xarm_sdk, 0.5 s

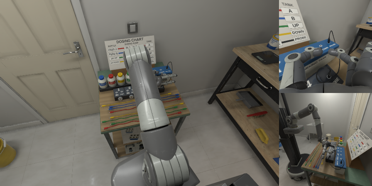R 663 -408 926, 57 -81 -12, -82 -57 0, 15, tips 0 -20 158, 30 125 157, 0 18 160, -30 125 157. Base. Head -28 50. Camera 8 121 1665, 57 -30 -77, -46 -89 0
arm.set_servo_cartesian([663.3, -407.9, 925.5, 178.7, -83.3, -53.7])
arm.set_gripper_position(86)
arm.move_thumb(0.0, -20.5, 157.6)
arm.move_index(30.3, 124.7, 157.0)
arm.move_middle(0.0, 18.1, 159.5)
arm.move_ring(-30.3, 124.5, 156.8)
base.move(0.0, 0.0, 0.0)
head.move(-27.5, 50.3)

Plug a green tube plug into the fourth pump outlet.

arm.set_servo_cartesian([631.8, -270.5, 926.9, 177.8, -59.4, -66.1])
arm.set_gripper_position(83)
arm.move_thumb(0.0, -20.0, 157.5)
arm.move_index(30.3, 124.7, 157.1)
arm.move_middle(0.0, 18.8, 159.4)
arm.move_ring(-30.3, 125.2, 156.5)
